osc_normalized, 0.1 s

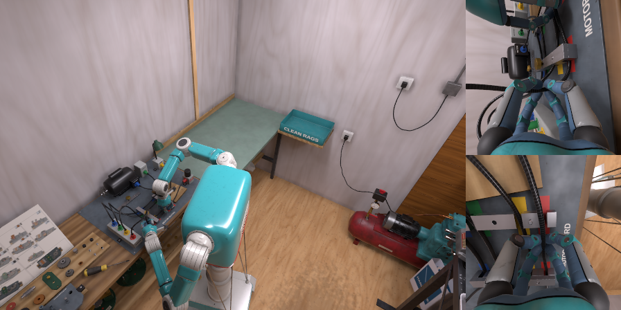R 377 -124 889, -2 -4 -100, -40 91 -3, 9, tips 0 -11 122, 11 0 122, 0 11 123, -11 0 123. L 424 17 919, 59 -73 -33, -74 -32 -59, 9, tips 0 11 123, 10 0 122, 0 -11 122, -12 0 123. Base. Camera -220 782 2226, 16 -74 -65, -97 -24 4

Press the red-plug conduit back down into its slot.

[-0.004, 0.003, -0.008, 0.031, -0.013, -0.026, 1.00, 0.000, 0.000, 0.000, 0.000, 0.000, 0.000, 0.000, 0.000, 0.000, 0.000, 0.000, 0.000, 0.000, 0.000, 0.000, 0.000, 0.000, 0.000, 1.00, 0.000, 0.000, 0.000, 0.000, 0.000, 0.000, 0.000, 0.000, 0.000, 0.000, 0.000, 0.000, 0.000, 0.000, 0.000]
